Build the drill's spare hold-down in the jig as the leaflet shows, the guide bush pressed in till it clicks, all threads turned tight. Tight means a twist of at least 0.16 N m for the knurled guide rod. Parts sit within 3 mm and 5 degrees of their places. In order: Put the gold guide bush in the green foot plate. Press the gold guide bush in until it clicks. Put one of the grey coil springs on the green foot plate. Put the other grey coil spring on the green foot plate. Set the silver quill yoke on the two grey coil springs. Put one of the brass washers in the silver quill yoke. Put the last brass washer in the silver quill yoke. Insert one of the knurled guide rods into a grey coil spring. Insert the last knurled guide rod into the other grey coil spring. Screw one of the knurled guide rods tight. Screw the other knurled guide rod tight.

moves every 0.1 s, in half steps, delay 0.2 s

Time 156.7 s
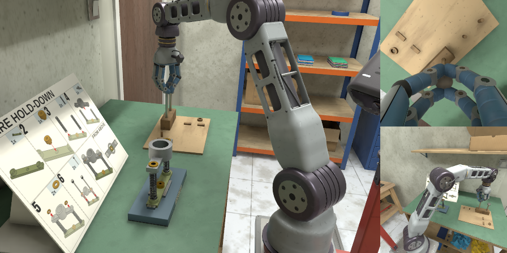C525 R484589530500600500420500439000t519497645i518506646m482505645r482496645e541521455

R500484500
Ri500456463
hold
hold
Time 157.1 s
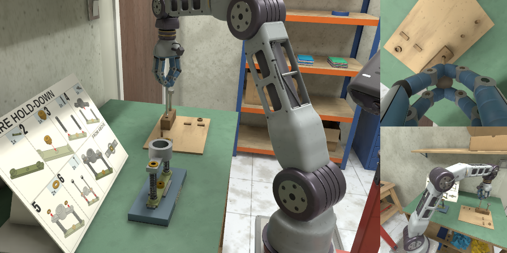C525 R484586530500600500420500439000t519497645i518506646m482505645r482496645e542521455

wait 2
R500494500
R500488500
R500476493500498500500
R500464478500494500500
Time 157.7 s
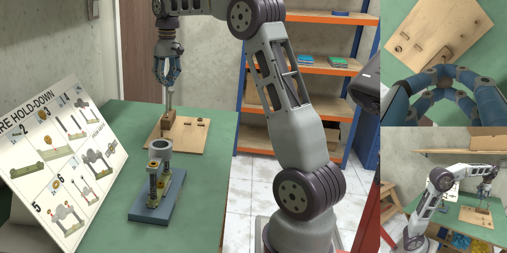C525 R484585530500600500420500439000t519497645i518506646m482505645r482496645e541521455

R499450448500490500500
R499444420500484500500
R499444398500478500500
R500448389498476499500
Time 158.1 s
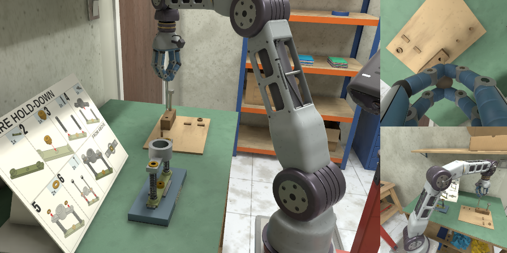C525 R484577524500600500423500436000t519497645i518506646m482505645r482496645e543519452

R499454386498474499500
R499456384498472499500
R499460384500472500500
R498464381500470500500
